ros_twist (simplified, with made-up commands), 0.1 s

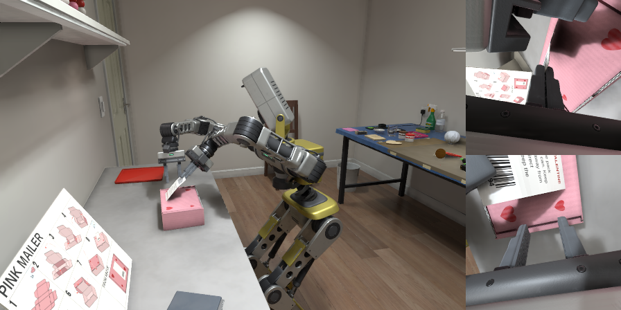R 506 -102 913, 3 24 -97, 99 -13 0, 40. L 478 -25 950, 77 26 -58, -62 9 -78, 0. Base. Camera 728 1129 1390, -36 -89 -29, -93 38 -2

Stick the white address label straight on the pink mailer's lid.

right_twist: {linear: {x: 0.001, y: 0.018, z: 0.000}, angular: {x: 0.00, y: 0.00, z: 0.00}}
right_gripper: {position: 0.040}
left_twist: {linear: {x: -0.074, y: 0.007, z: -0.097}, angular: {x: 0.00, y: 0.00, z: 0.00}}
left_gripper: {position: 0.000}
cmd_vel: {linear: {x: 0.000, y: 0.000}, angular: {z: 0.00}}
